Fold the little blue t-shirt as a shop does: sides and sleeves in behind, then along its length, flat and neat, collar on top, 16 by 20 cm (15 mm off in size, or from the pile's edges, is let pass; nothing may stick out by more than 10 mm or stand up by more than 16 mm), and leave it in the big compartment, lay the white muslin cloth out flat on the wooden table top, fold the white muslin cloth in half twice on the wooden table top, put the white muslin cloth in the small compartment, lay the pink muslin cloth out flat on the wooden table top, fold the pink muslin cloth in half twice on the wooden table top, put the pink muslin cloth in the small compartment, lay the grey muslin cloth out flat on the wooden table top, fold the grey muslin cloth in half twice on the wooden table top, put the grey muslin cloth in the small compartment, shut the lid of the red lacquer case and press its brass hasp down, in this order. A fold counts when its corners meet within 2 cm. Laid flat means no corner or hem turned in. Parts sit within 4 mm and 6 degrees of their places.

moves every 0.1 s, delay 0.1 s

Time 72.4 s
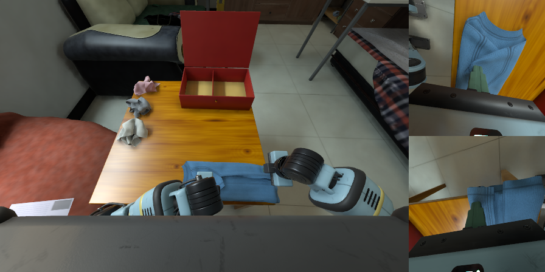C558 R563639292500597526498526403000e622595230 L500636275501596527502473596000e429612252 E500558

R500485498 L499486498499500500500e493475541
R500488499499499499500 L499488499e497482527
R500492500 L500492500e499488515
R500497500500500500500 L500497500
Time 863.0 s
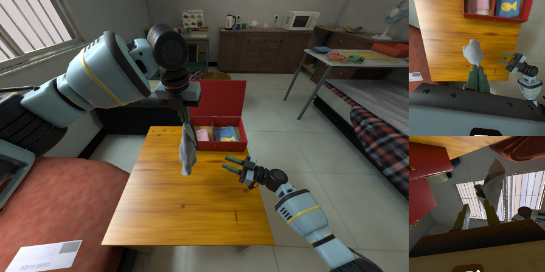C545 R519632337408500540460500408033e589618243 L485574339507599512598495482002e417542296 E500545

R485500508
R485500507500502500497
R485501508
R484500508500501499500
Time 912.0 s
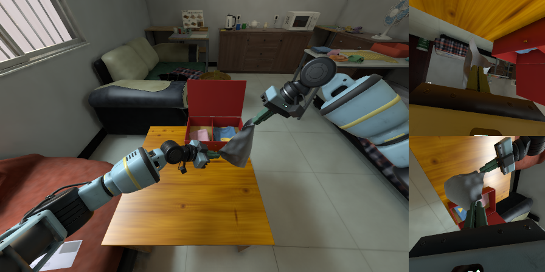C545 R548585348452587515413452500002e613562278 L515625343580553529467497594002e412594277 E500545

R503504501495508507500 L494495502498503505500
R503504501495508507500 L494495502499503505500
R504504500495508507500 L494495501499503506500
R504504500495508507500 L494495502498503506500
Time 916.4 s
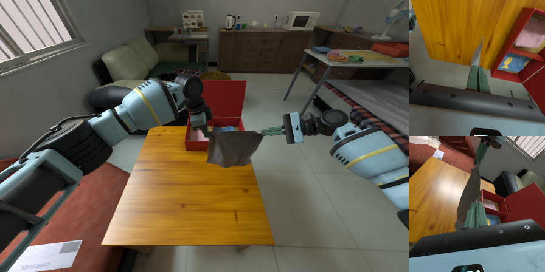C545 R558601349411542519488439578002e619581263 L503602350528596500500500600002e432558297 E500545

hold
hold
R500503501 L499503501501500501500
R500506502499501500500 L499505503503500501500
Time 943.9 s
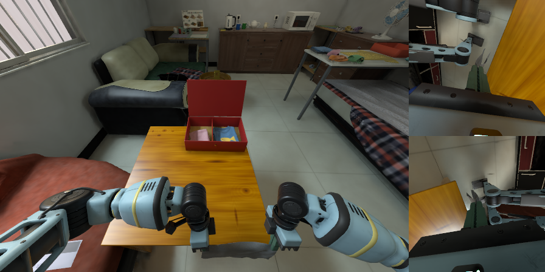C545 R558652265496592461500461408002e622596241 L500651266514591461500539592002e416596277 E500545

R500505511498500500500 L500505511498500500500
R500504510 L500505511498500500500
R500504511498500500500 L500505511
R500504511 L500504510499499500500
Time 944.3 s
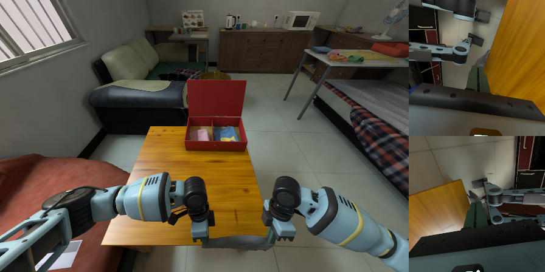C545 R559654270496591458500458409002e620597244 L500653271514590459500542591002e418596277 E500545

R500504511499500500500 L500504510498499499500
R499504511499500500500 L500504511498500499500e503496503
R500504511498500500500 L501504511498500500500
R500504510498500500500 L501504511
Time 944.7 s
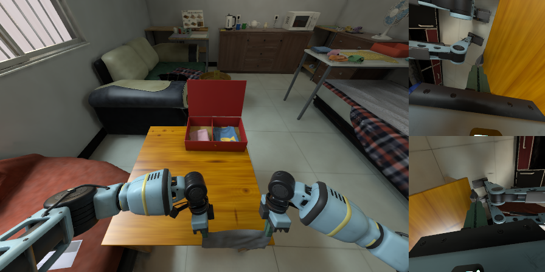C545 R559657275496590456500456410002e617599247 L501655276515589456500544590002e419595278 E500545

R500504510498500500500 L500504510498500500500
R500503511 L499504511
R500504511499500500500 L500504511499500499500
R500505510498500500500 L500504510498500499500
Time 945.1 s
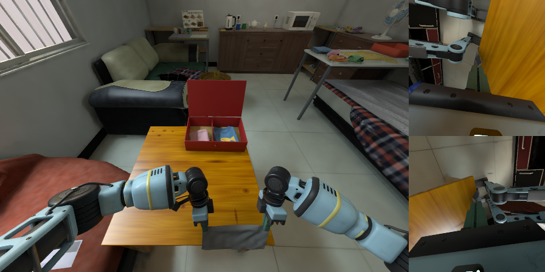C545 R558658279496589454500454411002e614599250 L501657280515588454500546589002e421595279 E500545

R500504510 L500505510
R499504511499500500500 L500505510499499500500
R500505510499500500500 L500505510498499499500
R500505510498500500500 L500505510
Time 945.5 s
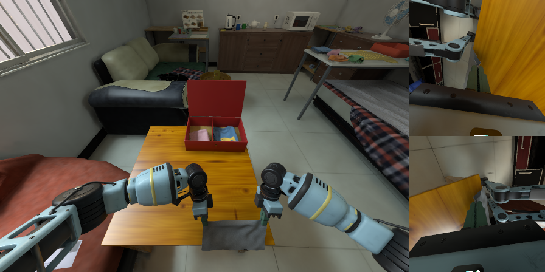C545 R558661284496587452500452413002e611600253 L501659285517586452500549587002e423595279 E500545

R500504510 L500505510499499499500
R500504510499500500500 L500504510499499499500
R500505510498500500500 L500505510498500500500
R500505511 L500505510498500500500
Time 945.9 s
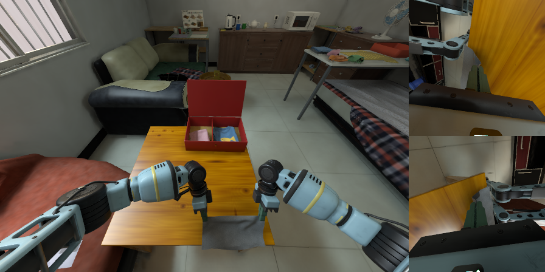C545 R558663288496586449500449414002e607601257 L501661289518585450500551586002e426596280 E500545

R500505511499500500500 L500505511
R500505510499500500500 L500505510499499499500
R500505510499500500500 L500505510
R500505510499500500500 L500506510499500500500
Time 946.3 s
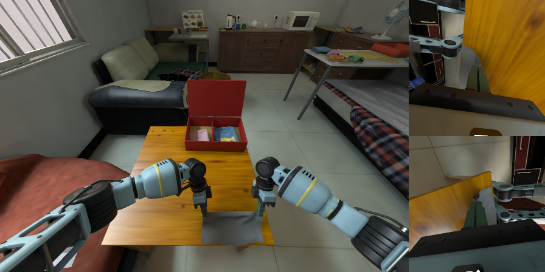C545 R559665293496585447500447415002e604601260 L501664294519584449500552585002e429596280 E500545

R500506510 L500505510499500500500
R500506510499500500500 L500505510
R499505510 L501506510499500499500
R500505509499500500500 L500506510
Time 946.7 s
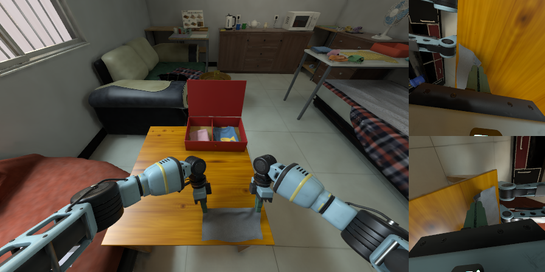C545 R559667297496584446500446416002e599601263 L501666298520583447500554584002e434595280 E500545

R500506509 L500506510499500500500
R500506510 L500506510499499500500
R500506510499500500500 L500506509
R500505508 L500505509
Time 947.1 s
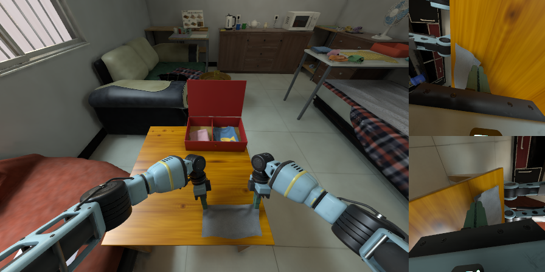C545 R559670301496583445500445417002e595600267 L501669302520582446500555583002e439595281 E500545

R500504506 L501504507500500500500
R500503505 L500503504
hold
L500500501
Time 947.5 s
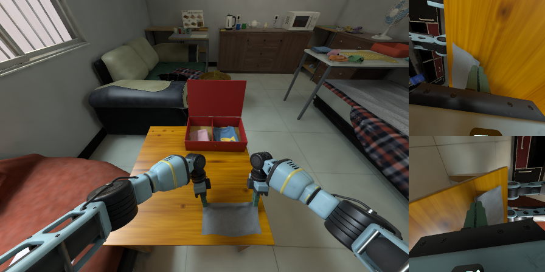C545 R559671303496583445500444417002e593600268 L501670304520582446500555583002e442594281 E500545

hold
L500500500499500500500
hold
hold
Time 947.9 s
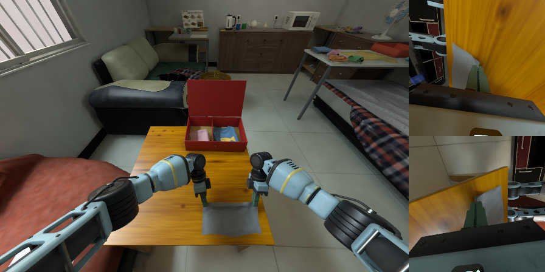C545 R559671303496583445500445417002e593600268 L501670304521581445500556583002e443594281 E500545

R500501501 L500501501
R500502501 L500502501
R500503502 L500503502
R500504503 L500504503
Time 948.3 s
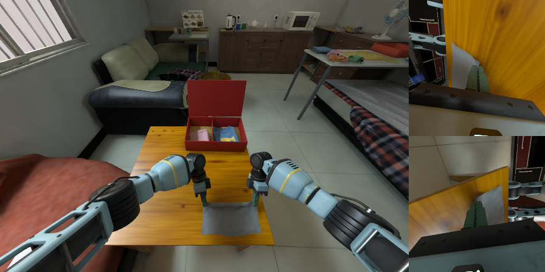C545 R559672304496583445500444417002e592600269 L501671305520581445500556583002e444594281 E500545

R500503504 L500503504
R500502505 L500502505
R500501505 L500501505
R499501505 L500501505
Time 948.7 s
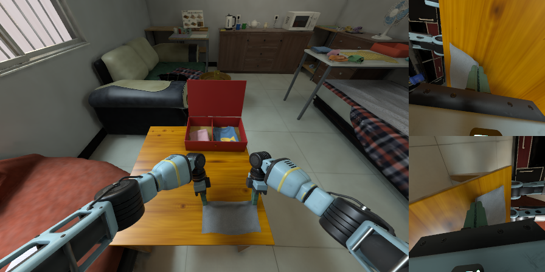C545 R559673306496583444500444417002e590600270 L501672307521581445500556583002e448593281 E500545

R500501504 L500501504
R500500503 L500501503
hold
hold
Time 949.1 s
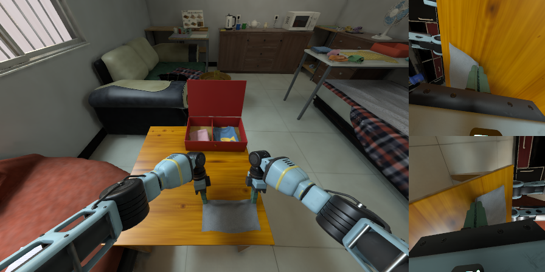C545 R559673307496583445500444417002e588599271 L501672308521581445500556583002e451593281 E500545

L500500500
hold
R500500500500500500510 L500500500500500500510
R500500500500500500506 L500500500500500500506
L500500500500500500507
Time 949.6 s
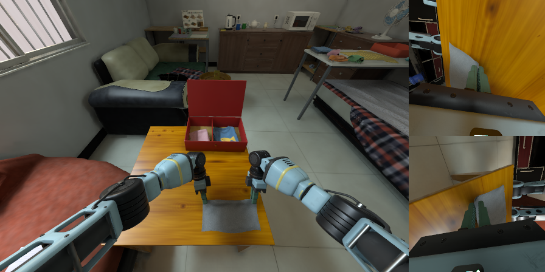C545 R558673307496583445500445417006e588599271 L501672308520581445500556583006e451593281 E500545

R500500500499500500505
hold
R500500500500500500500
R500500500501500500505 L500500500500500500505
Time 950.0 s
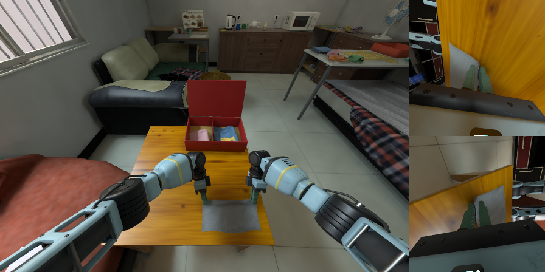C545 R559673307496583444500444417011e588599272 L501672308520581445500556583011e451593281 E500545

hold
hold
hold
R500498501 L499498501
R500496503 L499496503
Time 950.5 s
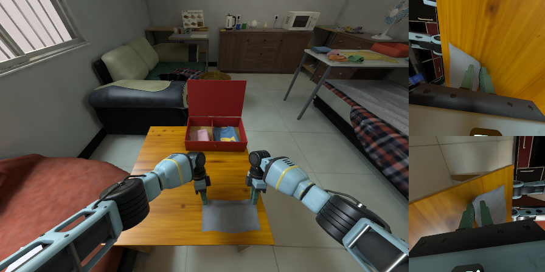C545 R558673307496583445500445417016e588599271 L501672308520581445500556583016e450592281 E500545

R501493505 L498493505
R501491506 L498491506
R500490507 L498491506
R500491506 L498491505
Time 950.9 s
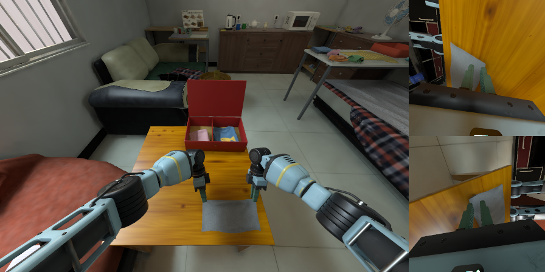C545 R559669310496583445500445417016e588597273 L500668311521581445500556583016e449591283 E500545

R500493504 L498493505
R500495503 L499495504
R500497502
R500499501 L500499500
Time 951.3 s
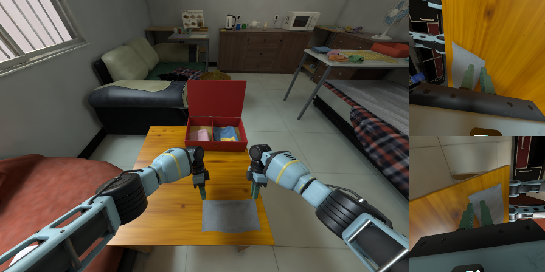C545 R559667311496583445500445417016e588597274 L499666312521581445500556583016e449590283 E500545

hold
hold
R500498499501500500503 L496497500501500500500
R499496499503500500508 L492494500503500500505
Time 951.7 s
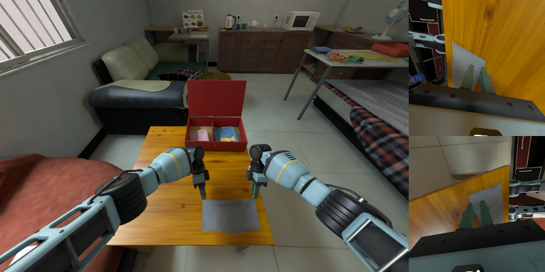C545 R559667311496584445500445416017e589597274 L499665312520582446500555583016e447590284 E500545

R500495498505500500500e516499494 L486490500505501501500e464498504
R500493497507500500505 L482486498506501502504
R500492496508500500500 L478484498507501502500
R499492495508500500506 L477485497507501502504
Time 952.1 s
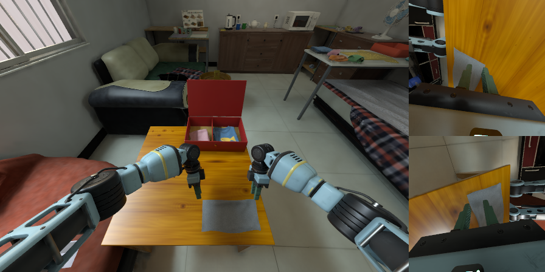C545 R558664310496589454500454411029e596596270 L491660312518587454500547588024e430589285 E500545

R500492495508500500500 L477485498507501502500
R500493496508501500505 L477486498507501501500
R500495496508501500500 L477488497507501501500
R500496495508500500500 L476490497507501502504
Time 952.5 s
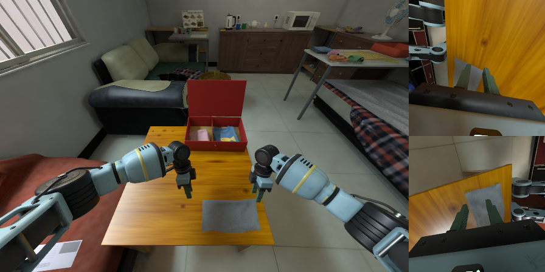C545 R558661308496594466499466406040e604596265 L481654311515592464500537593028e414586283 E500545

R500497494506500500500 L476491497506501502500
R500498495504500500503 L476492497504500501500e474491494
R500499495504500500500 L476492497504500501500
R500498495504500500500 L476492496504500501500
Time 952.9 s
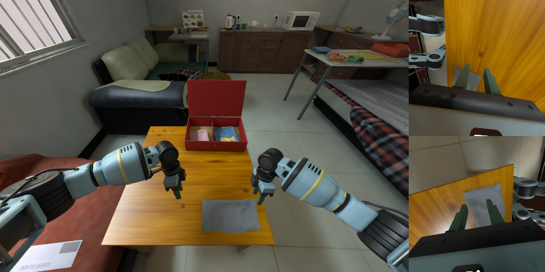C545 R558660306496596474499474404043e608597261 L470650309513595472500529596032e402583280 E500545

R501498495504500499500 L475492496504500501500
R501499495504500499503 L475492496504500500503
R501499495503500500500 L475493496504501500500
R501499495503500500500 L475493495504501501500
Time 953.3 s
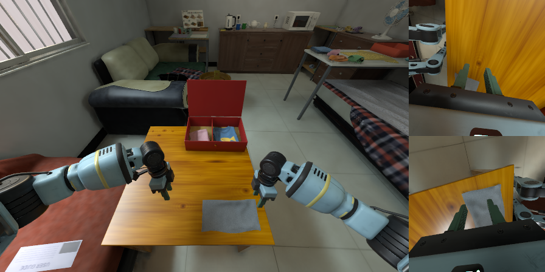C545 R559659304497598479499479402046e611596258 L459646308512597478500522597035e391580275 E500545

R501499494504500500500 L475493495504500501500
R501499493504500500503 L474494495504500501500
R501499494504500500500 L474495495503500501500
R501499495504500500500 L475495494504500501503
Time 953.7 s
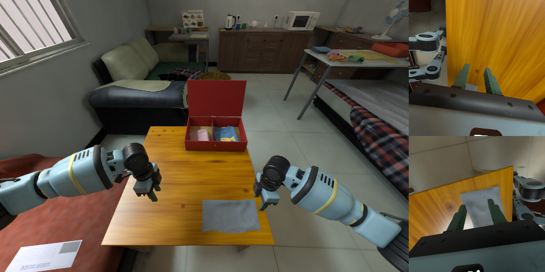C545 R559658301497599485499485401049e614596254 L448644305511598484500516599035e382576269 E500545

R502499494504500499500 L474495494504500501500e479487484
R501499494504500499503 L474495494504500501500
R501500493503500500500 L473495494504500501500
R502500493503500500500 L473496493504500501500
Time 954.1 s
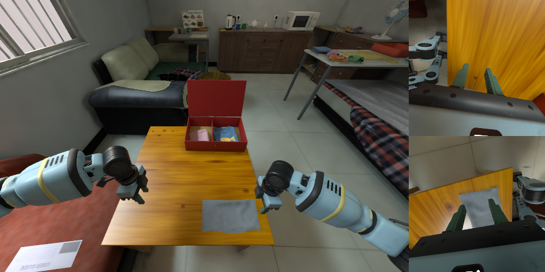C545 R559658298498600491499491400052e617596251 L436641303509599490500510600038e372571261 E500545

R502500494504500500500 L473497493504500501500
R502499494504500500500 L473498493504501501503
R502500493504500500500 L474498494504501501500
R501500494504500500503 L476499494504500501500
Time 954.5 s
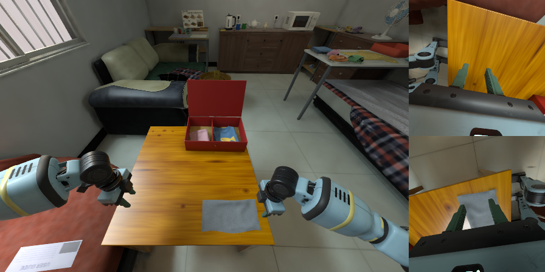C545 R560658295498600497499497400052e620595247 L424640300507600497501503600041e365567251 E500545

R502500495 L481500495503500500500
R502500496501500499500 L487500496502500500500
L494499498
L498500500
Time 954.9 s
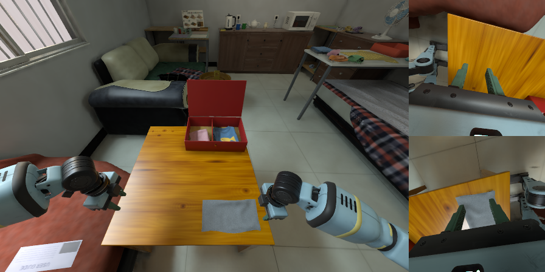C545 R561658294498600500499500400055e621595246 L418640298507600500500500600041e362564246 E500545

hold
hold
R497501501
R493503501
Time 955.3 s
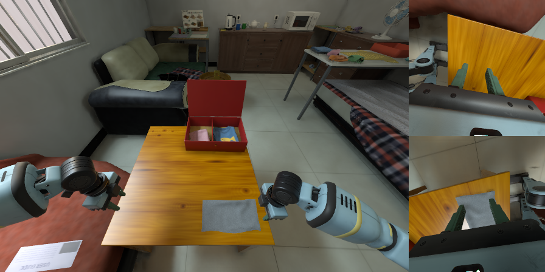C545 R560658294498600500499500400055e621595246 L418640298507600500500500600041e362564246 E500545

R489504501
R487505501
R486507502
R486509502
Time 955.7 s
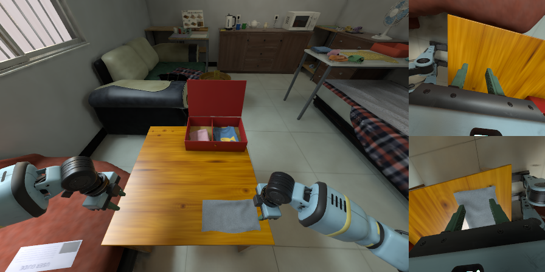C545 R555660295498600500499500400055e617598248 L418640298507600500500500600041e362564246 E500545

R487509501
R488509501
R489510501
R490511501
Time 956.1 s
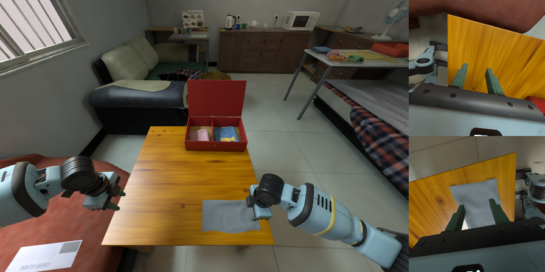C545 R549664295498600500499500400055e612601250 L418640298507600500500500600041e362564246 E500545

R492512500
R492512500
R493513500
R494514500
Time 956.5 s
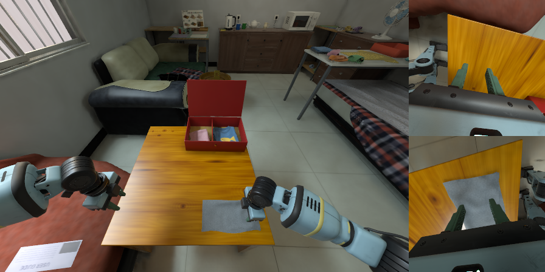C545 R546670295498600500499500400055e608604250 L418640298507600500500500600041e362564246 E500545

R496514500
R498513501
R500510501
R500507500
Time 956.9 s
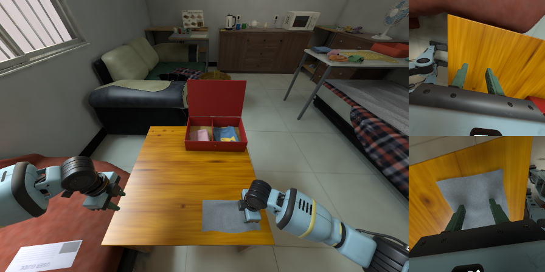C545 R545675295499600500499500400055e606606250 L418640298507600500500500600041e362564246 E500545

hold
hold
L500500500
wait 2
R502502500
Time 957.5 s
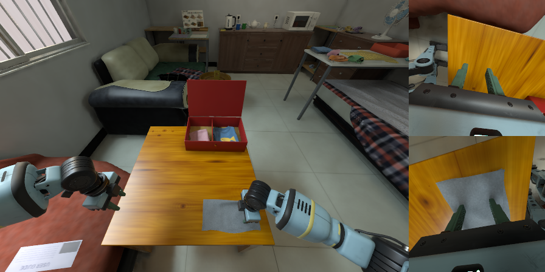C545 R545676296499600500500500400055e606606250 L418640298507600500500500600041e362564246 E500545

R504502500
R508502499
R511502499
R512502499
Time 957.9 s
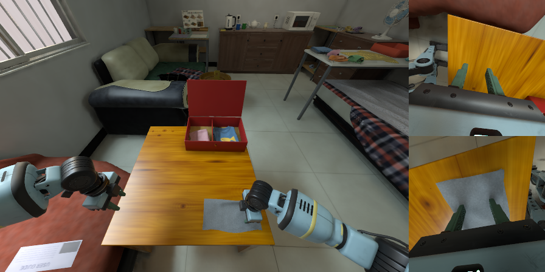C545 R548676295498600500500500400055e608605249 L418640298507600500500500600041e362564246 E500545

R513502500
R513502500
R513502500
R513502499
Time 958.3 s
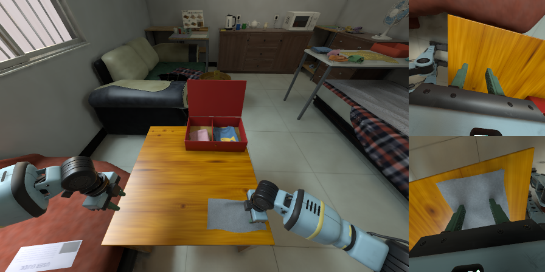C545 R553676296498600500500500400055e611604247 L418640298507600500500500600041e362564246 E500545

R513502499500500500500
R514502500
R513502500
R513502500
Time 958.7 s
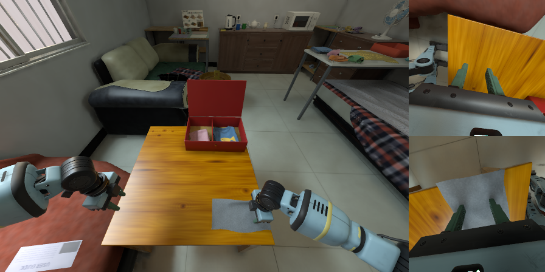C545 R558676295498600500500500400055e614602246 L418640298507600500500500600041e362564246 E500545

R512502499
R509502499
R507502499
hold
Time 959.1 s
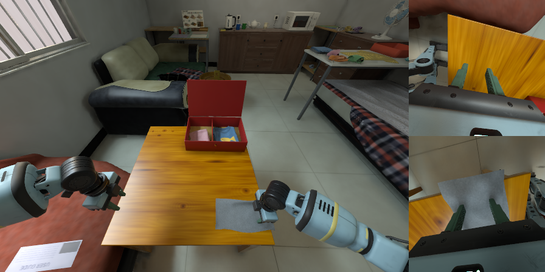C545 R561676295498600500500500400055e616600245 L418640298507600500500500600041e362564246 E500545

hold
hold
R502496500500501500500
R503490499
R503484500500502502500
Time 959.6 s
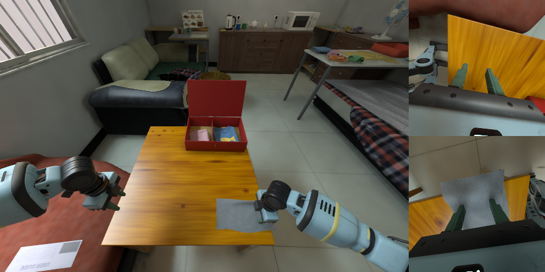C545 R562675295498600500499500400055e618599244 L418640298507600500500500600041e362564246 E500545

R503481500500504503500
R505484500499508504500
R506489499497511506500
R507492499497512507500e511491494
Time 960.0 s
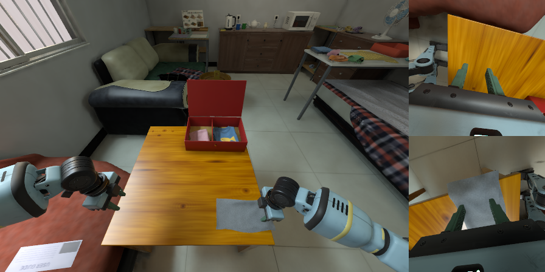C545 R564668295493600499490499401055e622596242 L418640298507600500500500600041e362564246 E500545

R507492499497512507500
R508492499497511507500
R509494498497511508500
R509495498497512508500
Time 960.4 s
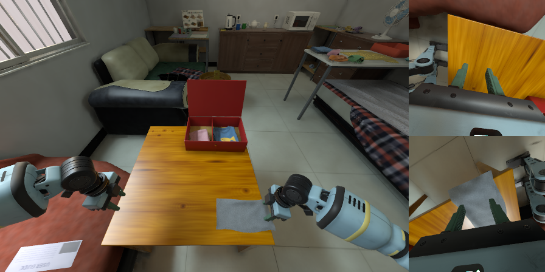C545 R567664295482598497473492404055e626592238 L418640298507600500500500600041e362564246 E500545

R509495498497512507500
R509496497497512507500
R509497497497512507497
R510497498497512507500
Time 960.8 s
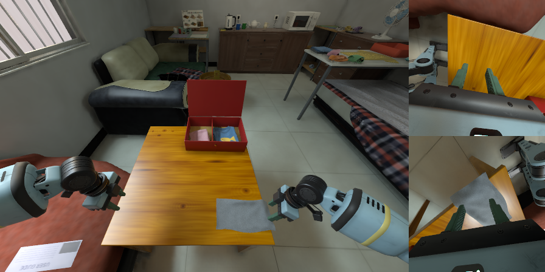C545 R571662293471596497457484411055e630589234 L418640298507600500500500600041e362564246 E500545

R509497498498512507500
R509498498498511507500
R508499498497511508500
R507500498495511508500
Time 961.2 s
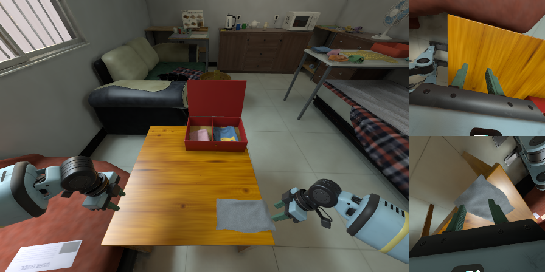C545 R575661292460592500444475421052e634586229 L418640298507600500500500600041e362564246 E500545

R507501498494510508500
R508501498494509508500
R508501498493509508500
R508501498493509508500
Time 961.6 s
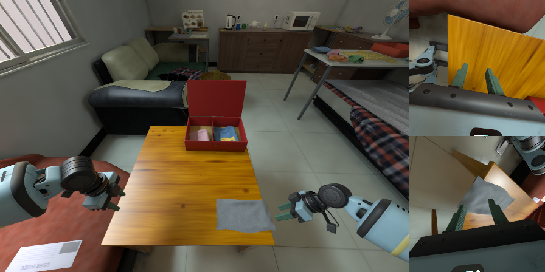C545 R578662291449586498437461433052e635585227 L418640298507600500500500600041e362564246 E500545

R507501498493509508500
R507502497493509508500
R507503498494509509500
R507503498494509509500
